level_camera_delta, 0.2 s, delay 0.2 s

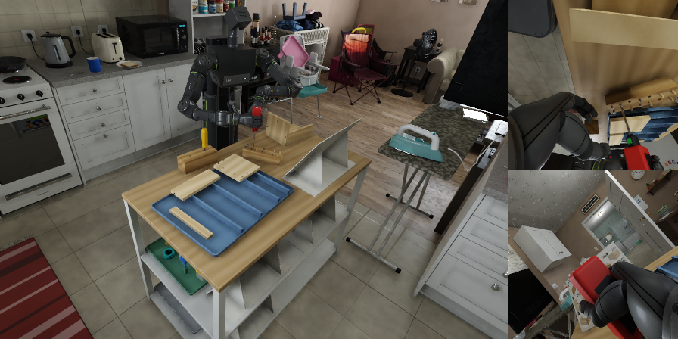R 85 624 1379, 88 2 47, 47 -16 -87, 5, tips 18 25 101, 15 48 97, 4 38 95, -12 42 98, -26 53 92. L 55 692 1496, -12 1 -99, 35 -94 -5, 44, tips 13 -11 105, 20 -68 105, 5 -67 105, -9 -33 55, -18 -33 50. Base. Camera 1646, 4 57 82, 100 -7 0

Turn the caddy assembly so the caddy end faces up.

R501498499501500500495t498529489i502486494m503492493r503491495l504495499 L500500500500500500499t500500500r500500500l500500500 B500500500
